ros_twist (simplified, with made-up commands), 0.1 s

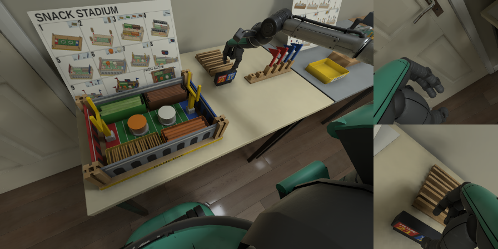R 546 -453 97, 1 0 -100, 100 -1 1, 24, tips 15 20 124, 15 74 125, 6 43 75, -10 40 66, -21 39 60. L 401 420 292, -2 -2 -100, -100 0 2, 22, tips 15 -28 124, 24 -65 126, 6 -65 126, -10 -40 66, -21 -39 59. Base. Head -26 48. Camera 133 -35 461, 48 -29 -82, -43 -90 7

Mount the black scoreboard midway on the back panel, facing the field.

right_twist: {linear: {x: 0.000, y: 0.000, z: 0.000}, angular: {x: 0.00, y: 0.00, z: 0.00}}
right_gripper: {position: 0.024}
right_thumb: {thumb_x: 0.000, thumb_y: 0.000, thumb_z: 0.000}
right_index: {index_x: 0.000, index_y: 0.000, index_z: 0.000}
right_middle: {middle_x: 0.000, middle_y: 0.000, middle_z: 0.000}
right_ring: {ring_x: 0.000, ring_y: 0.000, ring_z: 0.000}
right_little: {little_x: 0.000, little_y: 0.000, little_z: 0.000}
left_twist: {linear: {x: 0.000, y: 0.000, z: 0.000}, angular: {x: 0.00, y: 0.00, z: 0.00}}
left_gripper: {position: 0.022}
left_thumb: {thumb_x: 0.000, thumb_y: 0.000, thumb_z: 0.000}
left_index: {index_x: 0.000, index_y: 0.000, index_z: 0.000}
left_middle: {middle_x: 0.000, middle_y: 0.000, middle_z: 0.000}
left_ring: {ring_x: 0.000, ring_y: 0.000, ring_z: 0.000}
left_little: {little_x: 0.000, little_y: 0.000, little_z: 0.000}
cmd_vel: {linear: {x: 0.000, y: 0.000}, angular: {z: 0.00}}
head: {pan: 0.00, tilt: 0.00}
